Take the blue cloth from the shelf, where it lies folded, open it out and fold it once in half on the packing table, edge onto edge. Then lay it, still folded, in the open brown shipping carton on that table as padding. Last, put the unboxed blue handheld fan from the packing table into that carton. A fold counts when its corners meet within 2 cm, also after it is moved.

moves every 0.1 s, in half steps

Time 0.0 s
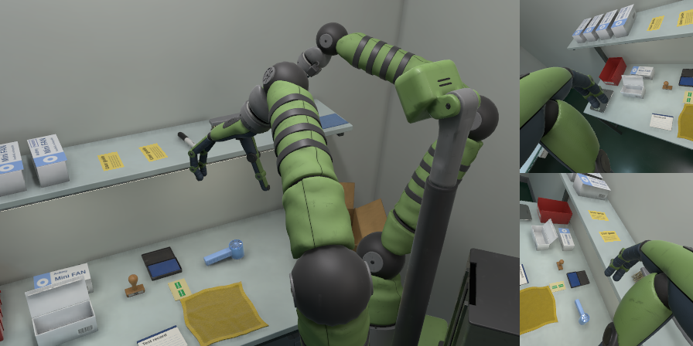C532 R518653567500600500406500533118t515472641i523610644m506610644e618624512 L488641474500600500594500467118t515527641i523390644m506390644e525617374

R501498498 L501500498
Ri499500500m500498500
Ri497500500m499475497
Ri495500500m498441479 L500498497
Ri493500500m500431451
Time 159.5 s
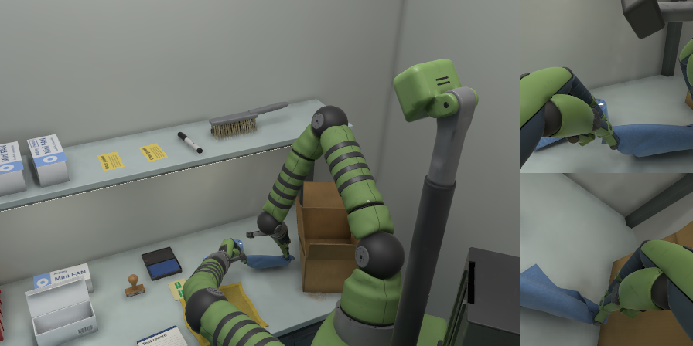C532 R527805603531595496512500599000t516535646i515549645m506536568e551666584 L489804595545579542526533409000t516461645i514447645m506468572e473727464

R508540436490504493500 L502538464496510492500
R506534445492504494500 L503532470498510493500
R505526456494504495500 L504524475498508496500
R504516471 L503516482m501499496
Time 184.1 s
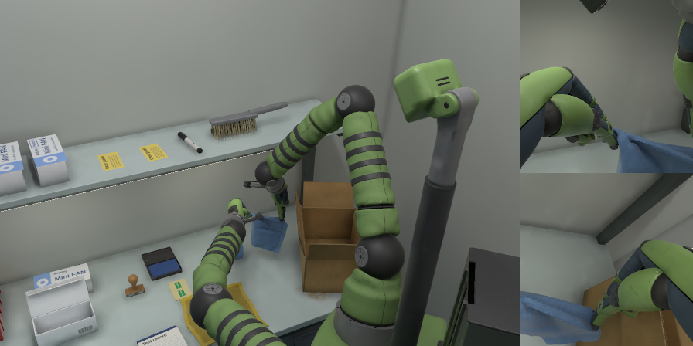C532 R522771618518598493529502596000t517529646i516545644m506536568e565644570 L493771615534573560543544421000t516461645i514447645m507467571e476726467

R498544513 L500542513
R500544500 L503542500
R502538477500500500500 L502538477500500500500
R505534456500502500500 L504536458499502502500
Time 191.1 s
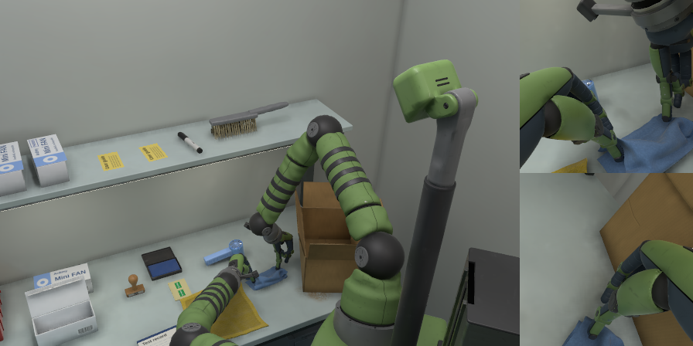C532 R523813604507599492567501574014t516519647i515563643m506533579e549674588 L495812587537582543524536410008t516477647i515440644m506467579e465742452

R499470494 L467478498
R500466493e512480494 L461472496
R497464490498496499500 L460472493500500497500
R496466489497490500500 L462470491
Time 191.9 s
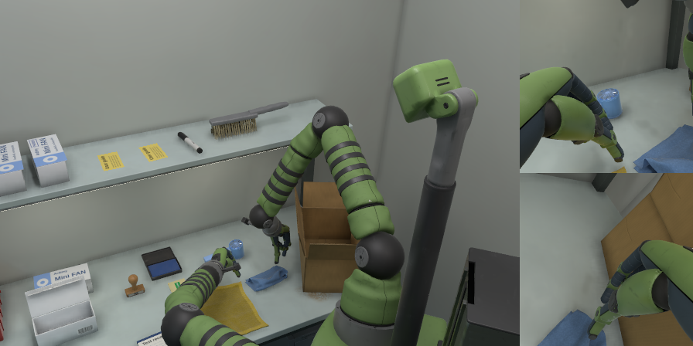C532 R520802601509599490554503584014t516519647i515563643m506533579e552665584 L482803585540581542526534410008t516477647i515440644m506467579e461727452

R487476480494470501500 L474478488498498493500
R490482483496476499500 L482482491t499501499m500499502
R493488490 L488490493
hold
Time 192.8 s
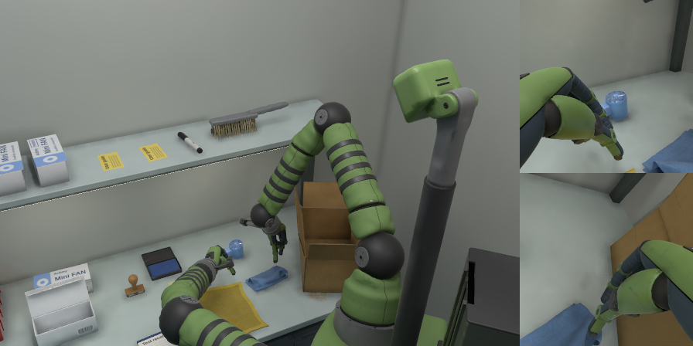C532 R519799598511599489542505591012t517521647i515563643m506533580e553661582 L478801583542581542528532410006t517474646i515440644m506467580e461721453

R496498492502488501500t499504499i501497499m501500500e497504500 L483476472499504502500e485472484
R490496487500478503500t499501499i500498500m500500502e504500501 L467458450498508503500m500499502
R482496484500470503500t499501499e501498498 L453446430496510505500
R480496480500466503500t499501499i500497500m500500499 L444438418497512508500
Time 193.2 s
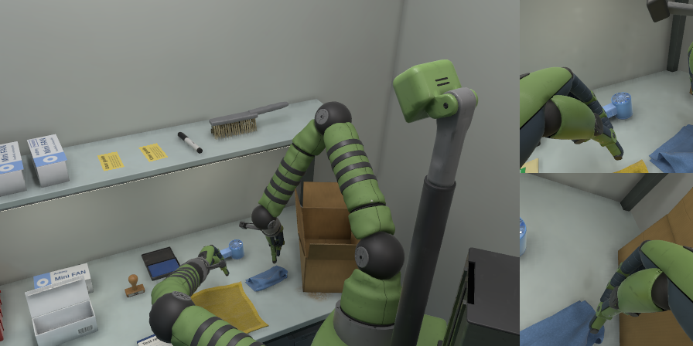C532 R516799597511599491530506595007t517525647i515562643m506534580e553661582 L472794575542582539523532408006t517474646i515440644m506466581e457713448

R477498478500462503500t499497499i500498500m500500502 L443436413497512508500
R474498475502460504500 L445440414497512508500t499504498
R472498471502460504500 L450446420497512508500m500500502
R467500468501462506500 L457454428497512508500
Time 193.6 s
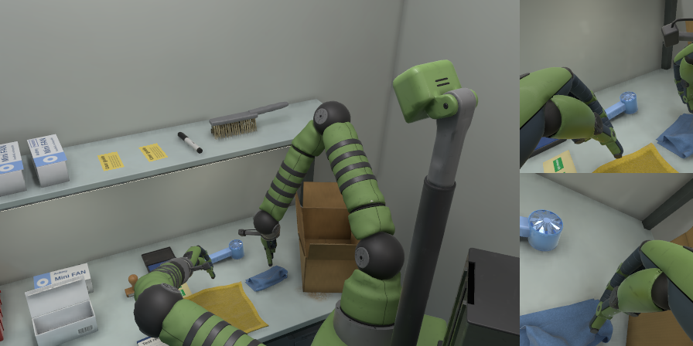C532 R512799593511599494507505600006t517525647i515560643m506534581e552660581 L463784561540585535515531406004t517472646i515440644m506466581e453698438

R460502463499462504500 L460458433497510508500
R457506461498462506500 L462462434498508506500e493450460
R455508459498462506500 L463464435498508506500e491458458
R460510463498462506500 L465466437498510506500
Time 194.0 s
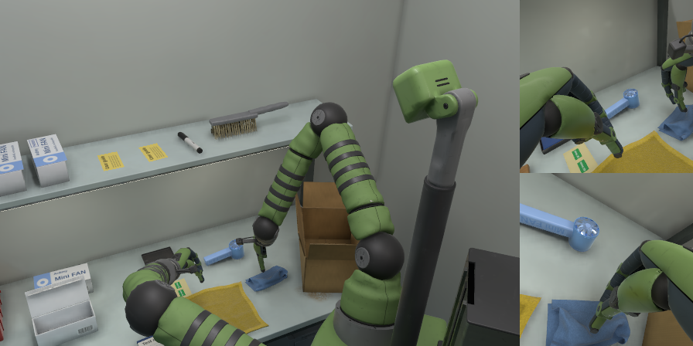C532 R504801587509599495484506599006t517525647i515560643m506534581e550661581 L456778550539586532509531405004t517472646i515440644m506467581e451689431

R464510468498464506500 L467466438500510507500
R474512475498466506500 L466466435500510507500
R485514484497466508500 L466464432500510507500
R494520491495466506500t499497498 L465462429498510506500
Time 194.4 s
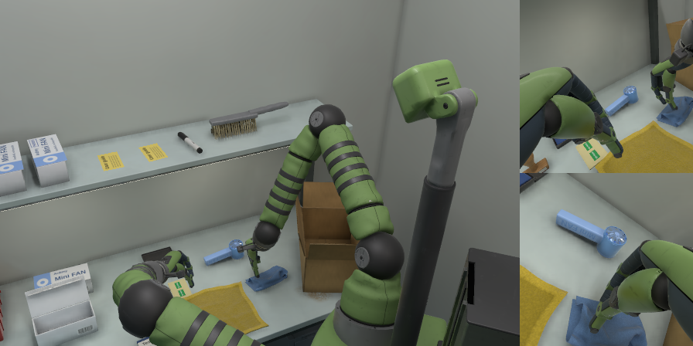C532 R500803583507600496464507593006t517525647i515560643m506534581e549663582 L450773539537588529502531405004t517472646i515440644m506467581e451681424

R501524496495466506500 L465460424497510508500
R502526497497470508500 L468460429498510506500
R503524500497476508500 L472466437500510507500
R503518500498482506500 L482474454499508504500
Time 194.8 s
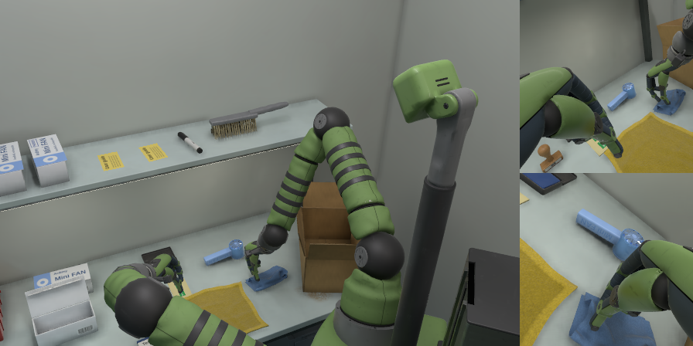C532 R500808583504600494448507585004t517528646i515560643m506534581e553667585 L444767527535590527496530405004t517472646i515440644m506467581e452673417

R501510498
hold
hold
R501498498t498494499
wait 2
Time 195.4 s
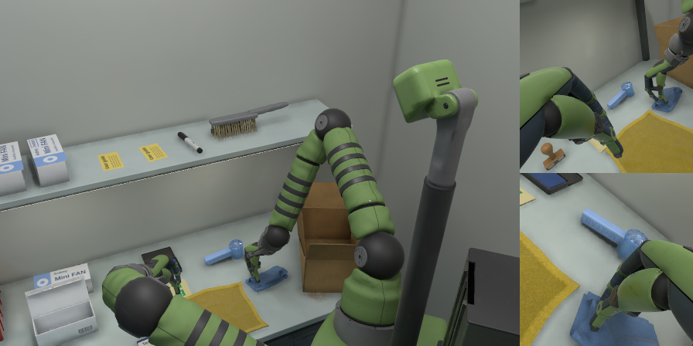C532 R500809583503600494446507584005t517526646i515560643m506534581e554668587 L444766525535590526494529405004t517472646i515440644m506467581e452671415

Rm501500500
Rt498496500
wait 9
Rt499499499
Rm499500501
hold
hold
hold
Rm501500500
Rt499497500m501500499
hold
hold
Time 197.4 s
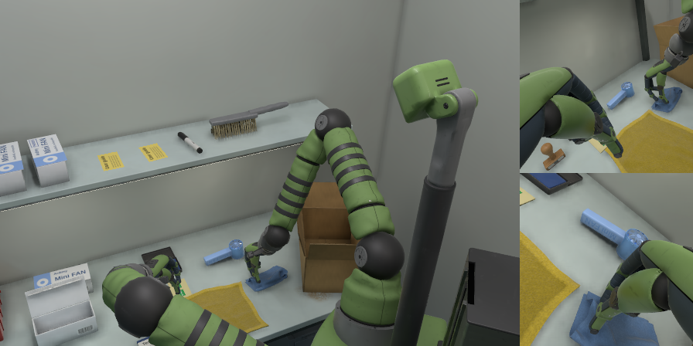C532 R500809583503600494446507584008t516524647i515560643m507533581e554668587 L444766525535590526494529405004t517472646i515440644m506467581e452671415

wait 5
Rt499499499m500500501
hold
hold
Lt499506499
hold
hold
R501504498 Lt498505499
R500512500t498497500m500500499
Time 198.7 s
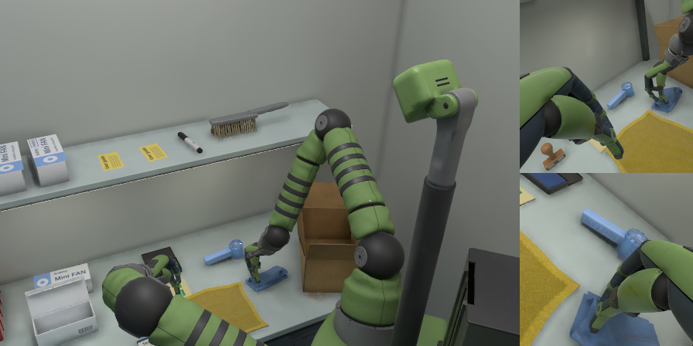C532 R500809583503600494446507584006t517525647i515560643m506533582e554668587 L444766525535590526494529405005t517474646i515440644m506467582e452671415

R500516500
R500516500
hold
hold
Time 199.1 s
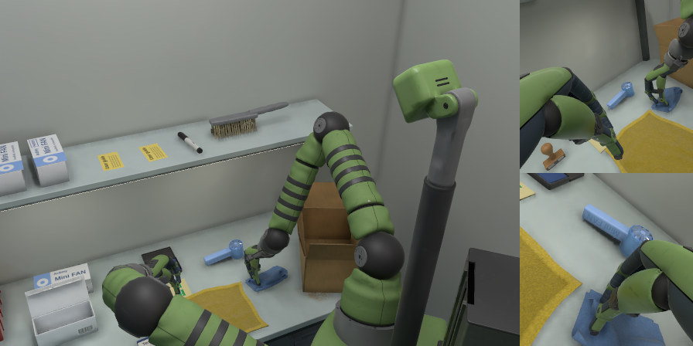C532 R499812583503600494446507584008t516523647i515560643m506533581e554671588 L444766525535590526494529405006t517474646i515440644m506467582e452671415

R501500498
hold
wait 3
R501502498
R501506498
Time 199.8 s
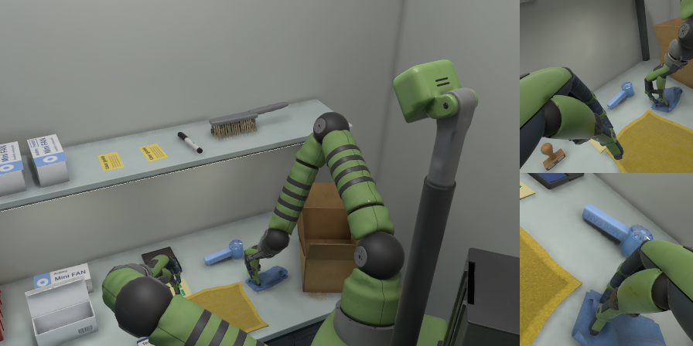C532 R499813583503600494446507584008t516523647i515560643m506533581e553672588 L444766525535590526494529405006t517474646i515440644m506467582e452671415

R501510498 Lt499504498
R501510498
R500510497
R500508497
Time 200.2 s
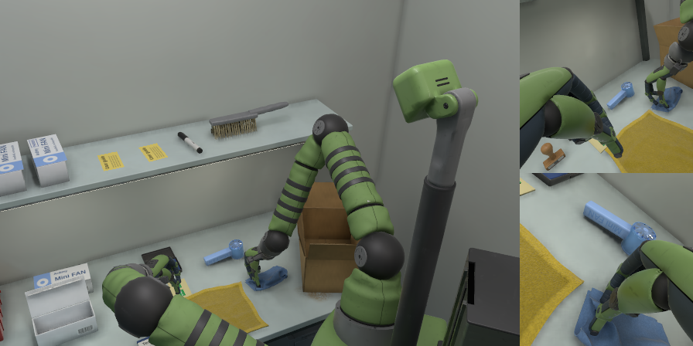C532 R499814583503600494446507584008t516523647i515559643m506533581e553674589 L444766525535590526494529405003t517472646i515440644m506467582e452671415

R501498498i500500501
R502496497
hold
hold
Rt498499500
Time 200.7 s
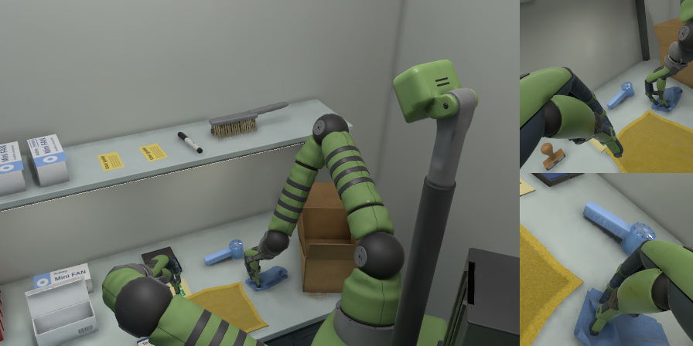C532 R499814583503600494446507584008t515523647i515559644m506533581e553674589 L444766525535590526494529405003t517472646i515440644m506467582e452671415

hold
Rt499500500 Lt498506499
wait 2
Rt499497500i499504500
R501500498t499491500i499511500
Rt499484499i499518499
Rt499484499i500518499
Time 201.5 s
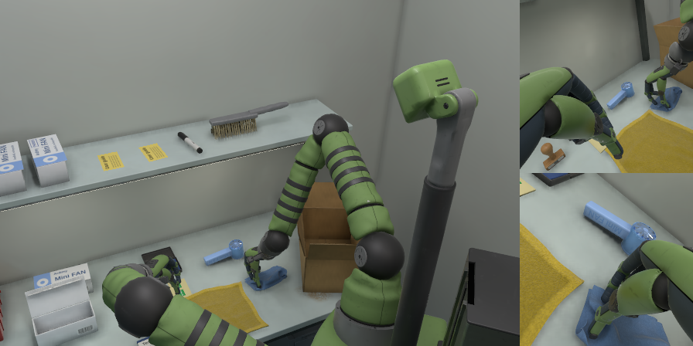C532 R499814583503600494446507584018t516517647i515567643m506532581e553674589 L444766525535590526494529405005t517473646i515440644m506467582e452671415

Rt498485499i500514500
Rt499495499i501508500
Rt499502500
Rt499509501i500496500m500501498
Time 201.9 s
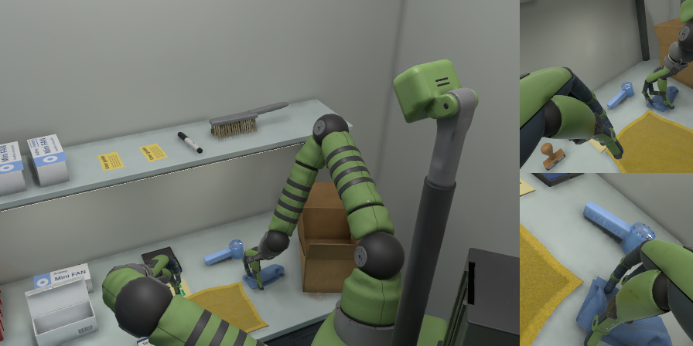C532 R499814583503600494446507584035t516506646i515580643m506533581e553674589 L444766525535590526494529405005t517473646i515440644m506467582e452671415

Rt499502500i500498501m501500500
Ri500496501
R501500496i500496501
Rt499502500i500499500
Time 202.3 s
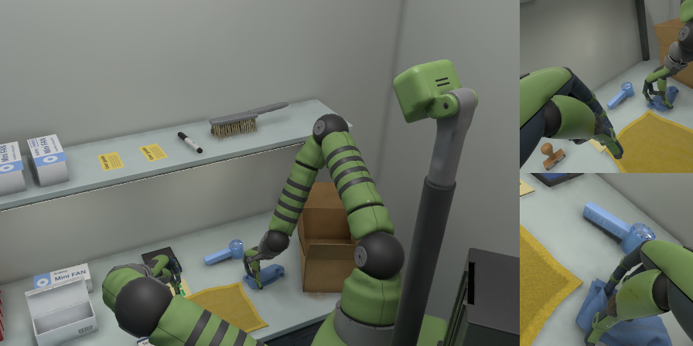C532 R499814583503600494446506584031t517509646i515576643m507534581e553674589 L444766525535590526494529405005t517473646i515440644m506467582e452671415

Rt498507501i500496500m500500498
Rt499511501i501493499m500500496
hold
Rm500500496
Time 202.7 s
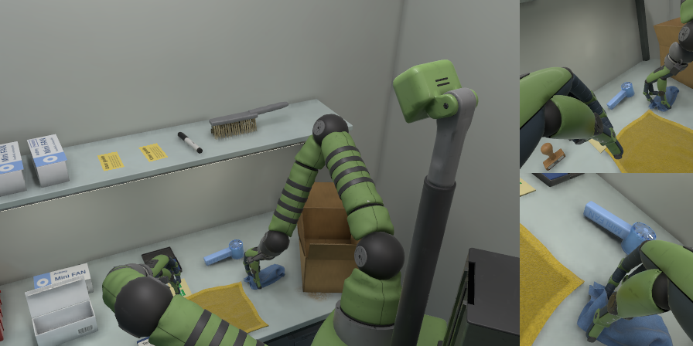C532 R499814583503600494446507584021t517516647i516569642m506535579e553674589 L444766525535590526494529405005t517473646i515440644m506467582e452671415

Rm500500496
Rt498503500i499500501m500500496
Rt498502500m500500496 Lt499505498
Rm501499497
Rm501498498
Rm501498500
Rt499500500m500498501
Ri500501501m500499502
Rm500499502
Ri500502501
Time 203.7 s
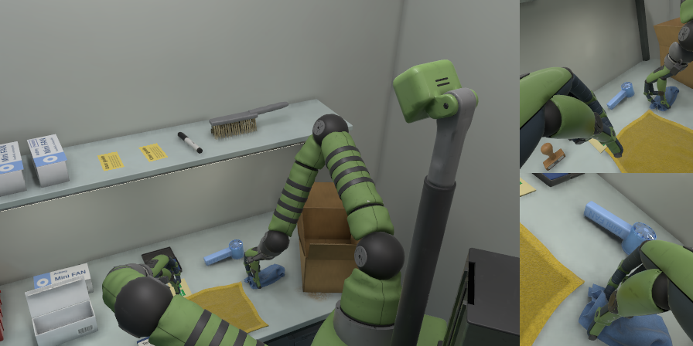C532 R499814583503600494446507584018t516518647i515568643m506535577e553674589 L444766525535590526494529405003t517472646i515440644m506467582e452671415

hold
Rm500499502
hold
Lt498506499
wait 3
Rt499495499i500506500
Rt499485498i500514501
Rt499478497i500519501m501500502
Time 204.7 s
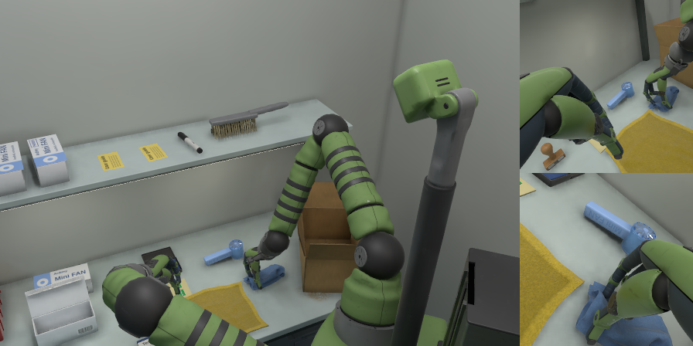C532 R499814583503600494446507584029t516510646i515574643m506534578e553674589 L444766525535590526494529405005t517473646i515440644m506467582e452671415

Rt499481497i500518500m501500502
Ri500515500m500500502
Ri500511500
Ri500508500m500499501
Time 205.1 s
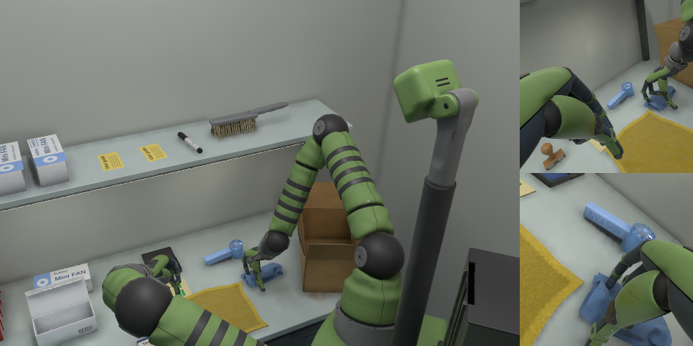C532 R499814583503600495446506584052t515495644i515590643m506534580e553674589 L444766525535590526494529405005t517473646i515440644m506467582e452671415

hold
hold
R503500500i500502501
R500500503i500501501
R498500506i500500501
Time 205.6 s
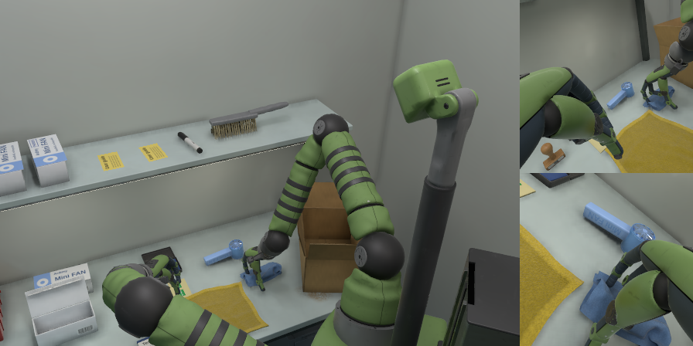C532 R499814583503600495446506584053t515495644i515592644m507533581e553674589 L444766525535590526494529405005t517473646i515440644m506467582e452671415

R496500509
R496500509i500500501 Lt499505498
R496500509i500500501
R496500509i500500501
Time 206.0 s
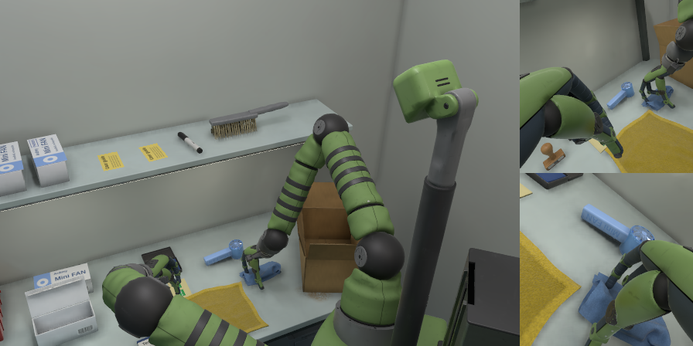C532 R498814585503600495446506584052t515495644i515589644m507533581e553673589 L444766525535590526494529405004t517472646i515440644m506467582e452671415

R494500511
R494500511i500501500
R497500510i500501500
R497500510
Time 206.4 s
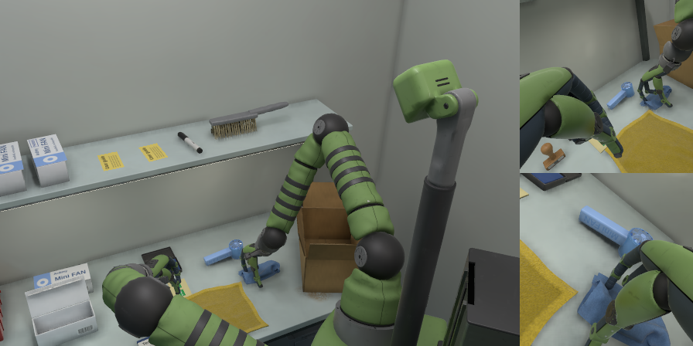C532 R497814587503600494446506584051t515495644i515588644m507533581e553673589 L444766525535590526494529405004t517472646i515440644m506467582e452671415

R498500506i500501500
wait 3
Ri501501500
Ri501501499 Lt498506499
Ri500502499
R501498498500500500500
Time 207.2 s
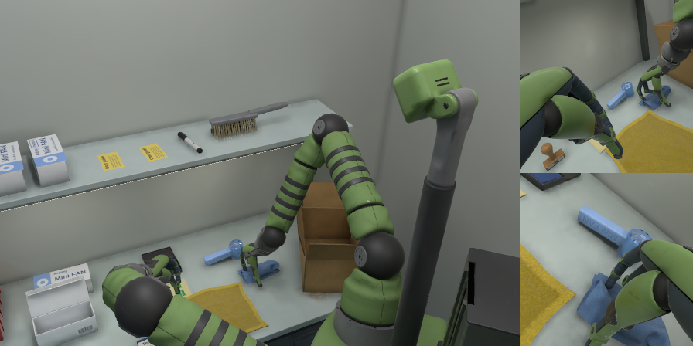C532 R497814588503600494446507584051t515495644i515589643m507533581e553673589 L444766525535590526494529405005t517473646i515440644m506467582e452671415

R501488498
R501472498
R500464500500504497500i500499501
R498464503500512497500
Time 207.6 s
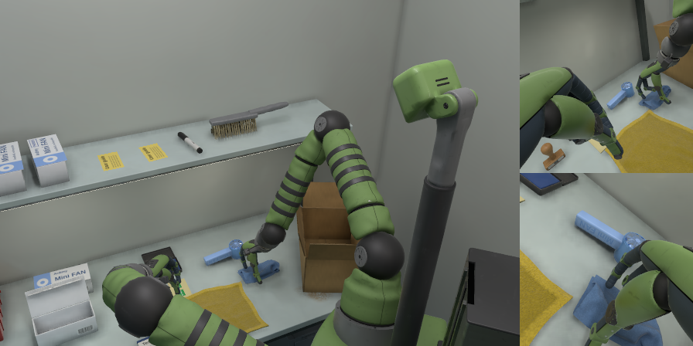C532 R497810588504600494447507584052t515495644i515590644m507533581e554670587 L444766525535590526494529405005t517473646i515440644m506467582e452671415

R496470505499518494500
R495476506501520496500
R495480506502520494500
R496482505502522494500
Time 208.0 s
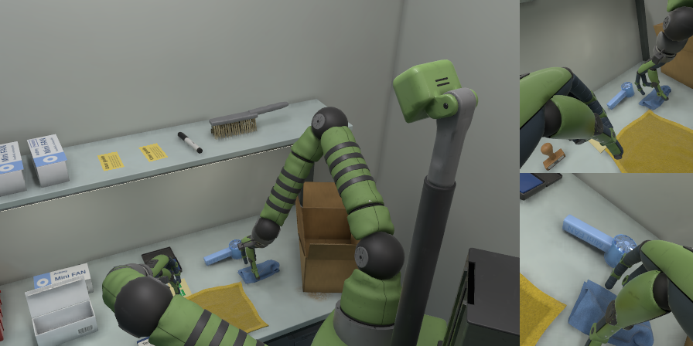C532 R496806589506600494457508590051t515495644i515589644m507533581e551666585 L444766525535590526494529405005t517473646i515440644m506467582e452671415

R497482508502522494500
R497482508502522494500
R496484505499520494500
R496484502499518494500
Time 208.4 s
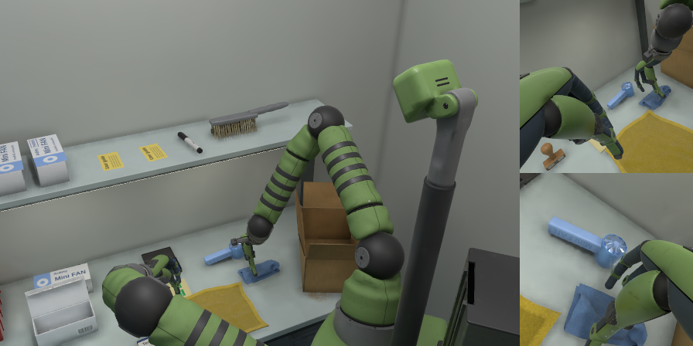C532 R495804591508599493469509595051t515495644i515589644m507533581e549664582 L444766525535590526494529405005t517473646i515440644m506467582e452671415

R498488503501514496500
hold
hold
hold
Rt500501500
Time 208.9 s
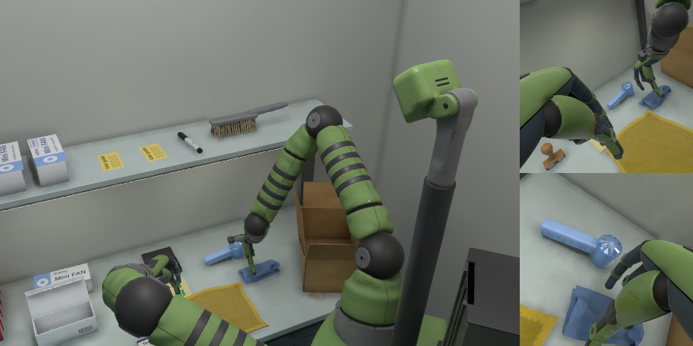C532 R495803591510599493474509596051t515495644i515589644m507533581e547663581 L444766525535590526494529405005t517473646i515440644m506467582e452671415

R500498497500508500500t500506501i500494500 Lt499505498
R498500499501516498500t500512502i500489500
R496500499501526498500t500512502i500488500
R494502501501534498500t499512502i500488500
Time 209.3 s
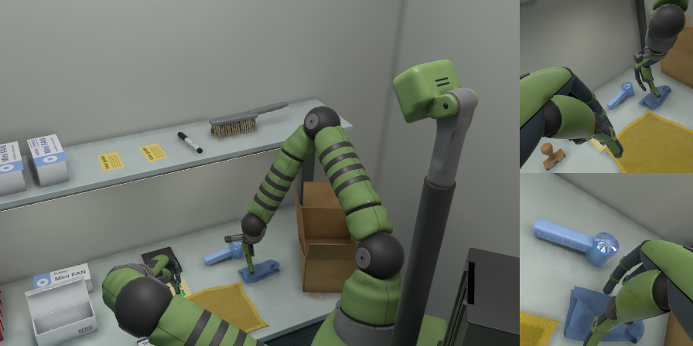C532 R495803592510599492484509598036t516505646i515577644m507534581e546664581 L444766525535590526494529405004t517472646i515440644m506467582e452671415

R493502500502538497500t499512501i500487500
R493504500502540497500t499511501i500488500
R493502500502540497500t499509500i500494500
R493502500502540497500t499504500i500496500
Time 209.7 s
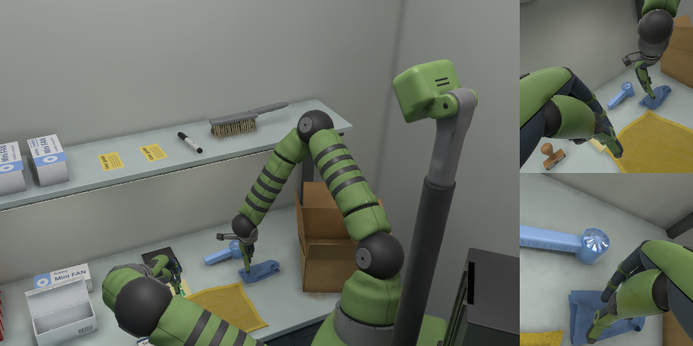C532 R493804592509599491508508599021t517514647i515565644m507535580e541667581 L444766525535590526494529405004t517472646i515440644m506467582e452671415

R493502500502540497500t498504500
R494502501502540497500t498501500i500497499
R494504498502538497500t498504500i500496498m500499498
R493502500502538497500i500500499m500498501
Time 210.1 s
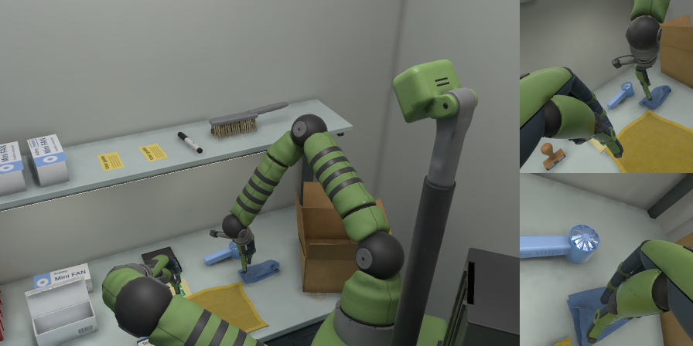C532 R492805592509599490531507595018t516515647i515561643m506535580e537670581 L444766525534590526494529405004t517472646i515440644m506467582e452671415

R493502500502540497500t499503500i500498499m500498499
R494504501502540497500m500498497
R496504499502540497500i500498500m500499496
R498506499501538496500m500500496
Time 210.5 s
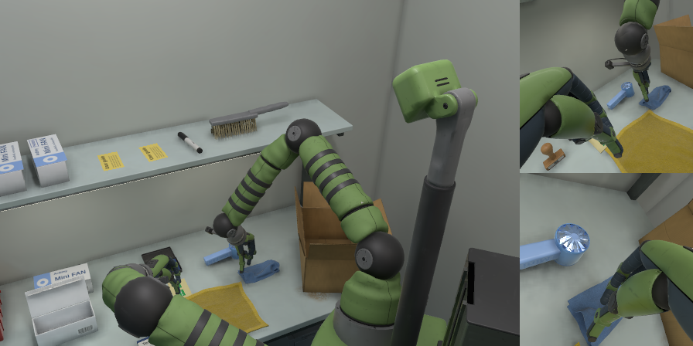C532 R491806592508599489553505585016t516516647i515560643m506535578e533674581 L444766525534590526494529405004t517472646i515440644m506467582e452671415

R501506498500540497500t499502500m501500496 Lt498506499
R501506498498540496500i500503501m500498503
R501506498498540496500e491530508
R501506498499538494500 Lt499505499
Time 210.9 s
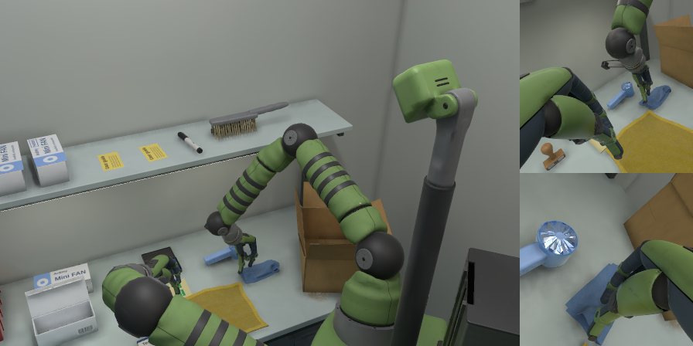C532 R491807592508599487571504570016t516517647i515563644m506534579e531678582 L444766525534590526494529405005t517473646i515440644m506467582e452671415

R502506501499538494500
R501506498501538496500
R501504498500532497500
R501502498500526497500
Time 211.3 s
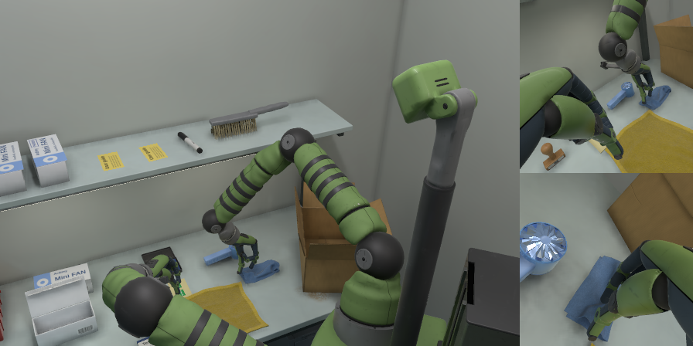C532 R491809592507599485584502554016t516517647i515563644m506534580e530682582 L444766525535590526494529405005t517474646i515440644m506467582e453671415

R501500498
hold
R500498497500502500500
hold
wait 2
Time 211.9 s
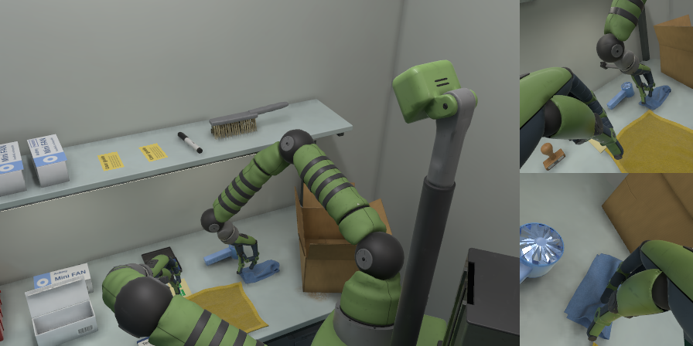C532 R491809592507598484587502549016t516517647i515563644m506534580e529683583 L444766525535590526494529405005t517474646i515440644m506467582e453671415

R503504500
R504510501
R506516502
R504516501e500518507
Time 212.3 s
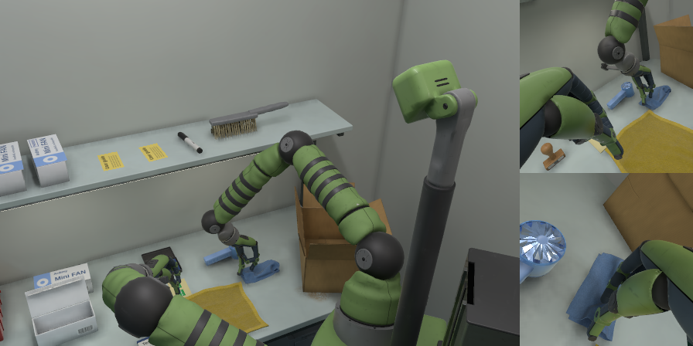C532 R491811593507598484587502549016t516517647i515563644m506534580e529684583 L444766525535590526494529405005t517474646i515440644m506467582e453671415

hold
R504504498
hold
hold
hold
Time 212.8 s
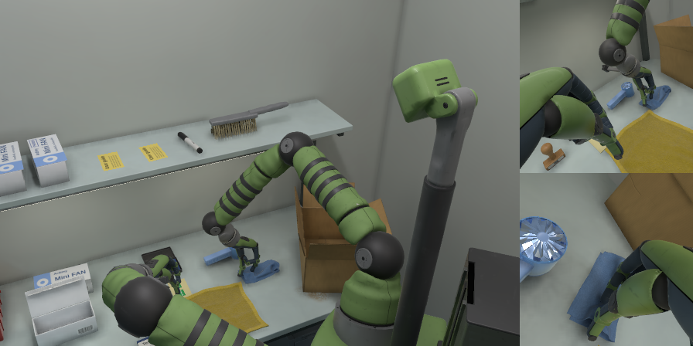C532 R491812593507598484587502549016t516517647i515563644m506534580e529686584 L444766525535590526494529405005t517474646i515440644m506467582e452671415

hold
R501500498
R501504498
R500508497
R500510497
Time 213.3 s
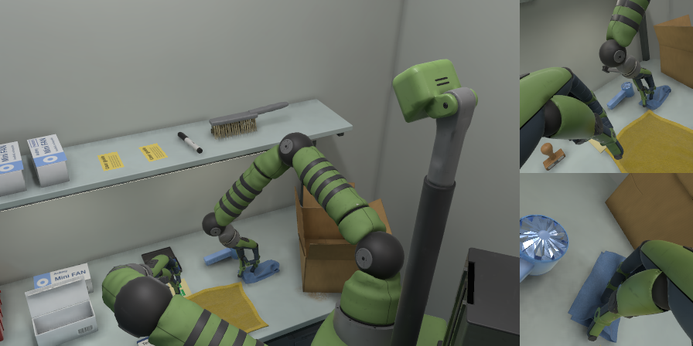C532 R491813593507598484587502549016t516517647i515563644m506534580e529686584 L444766525535590526494529405005t517474646i515440644m506467582e452671415

R501510498
R501508498
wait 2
R501498498t498502500
Ri500501500
Rt498503500
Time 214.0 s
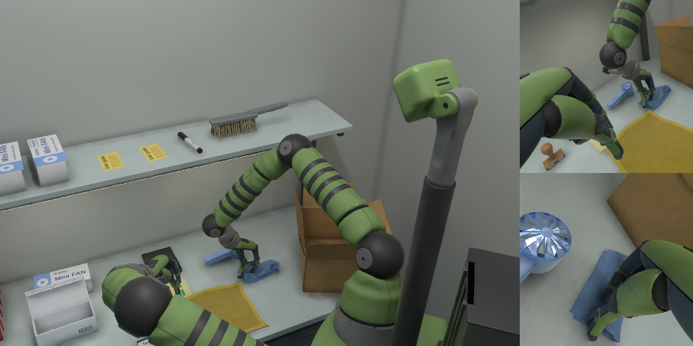C532 R491814593507598484587502549016t515517647i515563644m506534580e528687584 L444766525535590526494529405005t517474646i515440644m506467582e452671415

R502498497
hold
Rt498503500 Lt499504498
Rt499505500i500496500
hold
R502500497i500496500
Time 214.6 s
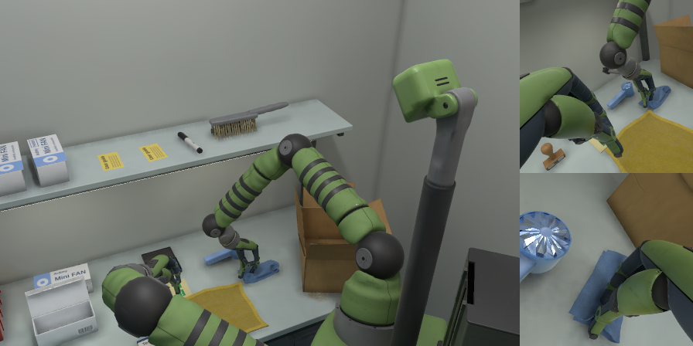C532 R491814593507598484587502549013t516520647i515561644m506534580e528687584 L444766525535590526494529405003t517471646i515440644m506467582e452671415

Rt500505500i500496500
R501502498t499505500i499496500
Ri499496500
Rt499505500i500495500 Lt498507499
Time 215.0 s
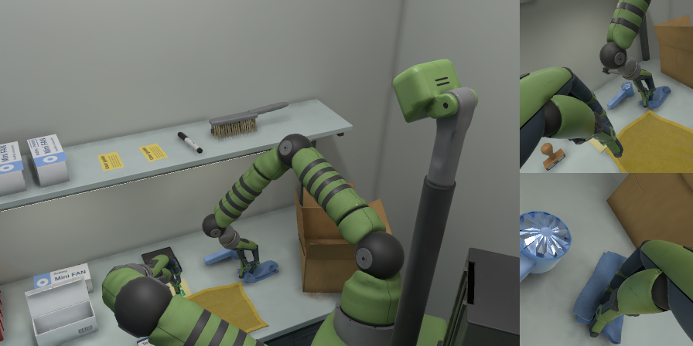C532 R491815593507598484587502549009t515521647i515557644m506534580e528687584 L444766525535590526494529405003t517471646i515440644m506467582e452671415

Ri500495500
R501500496i500495500
Rt499505500i500495500
Ri500495500 Lt499504499
